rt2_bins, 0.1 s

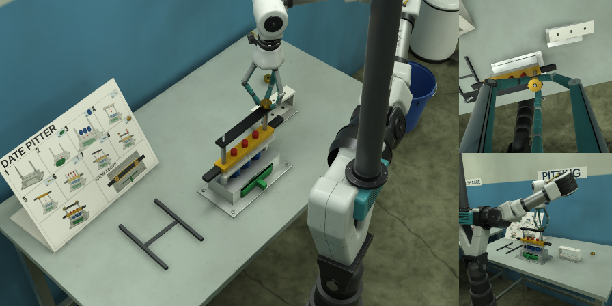R 387 -297 249, 0 0 -100, -83 -55 0, 26, tips 0 -19 199, 16 4 199, -15 16 200. Base. Camera -212 915 1503, 35 -58 -74, -86 -51 0

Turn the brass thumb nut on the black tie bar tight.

0 128 128 128 128 128 128 215 128 127 128 128 128 128 127 129 128 128 128 128
